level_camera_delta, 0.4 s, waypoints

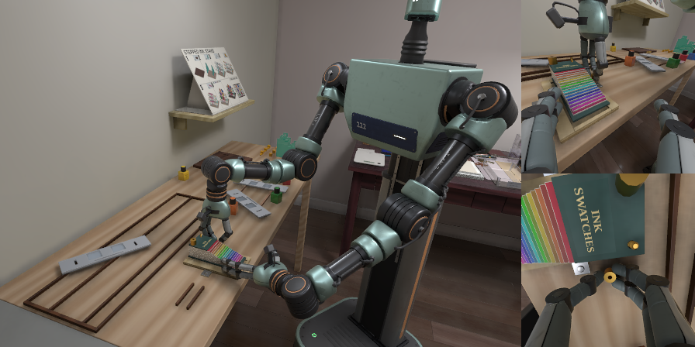R -107 598 878, 0 100 0, -90 0 44, 9, tips 0 -14 145, 12 13 147, -12 12 146. L -1 583 776, -50 21 84, 86 0 51, 126, tips 0 75 145, 12 -74 147, -12 -74 147. Base. Camera 615, 2 39 92, 100 -5 0

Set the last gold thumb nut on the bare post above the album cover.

R500500500500500500491t500507498i500495498m500495498 L500500500t500500500i500501500m500500500 B500500500
